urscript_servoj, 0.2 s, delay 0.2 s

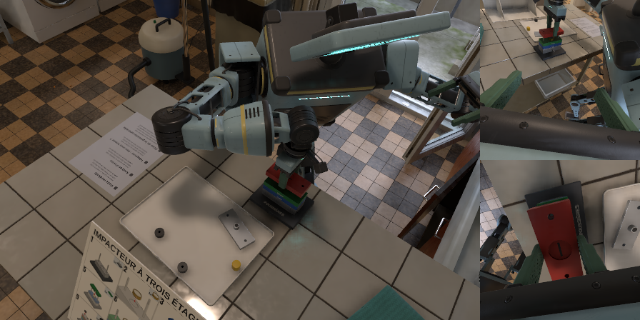R joints 132 42 -82 123 -73 98 41, 392 -155 130, 1 1 -100, 67 -74 0, 50. L joints 60 64 19 123 -40 92 -25, 316 283 286, 5 -89 -45, -100 -4 -3, 110. Torso joints 389. Base. Camera 949 -439 950, -60 15 -78, 16 98 6
servoj([2.2984, 0.7372, -1.4394, 2.1530, -1.2704, 1.7026, 0.7178]) # right
rq_move(139) # right
servoj([1.0530, 1.1188, 0.3394, 2.1420, -0.6996, 1.5989, -0.4411]) # left
rq_move(0) # left
set_torso([0.389])
set_base([0.000, 0.000, 0.0000])

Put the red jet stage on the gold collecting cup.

servoj([2.2729, 0.7413, -1.4525, 2.1687, -1.3023, 1.6850, 0.7229]) # right
rq_move(168) # right
set_base([0.000, 0.000, -0.0003])
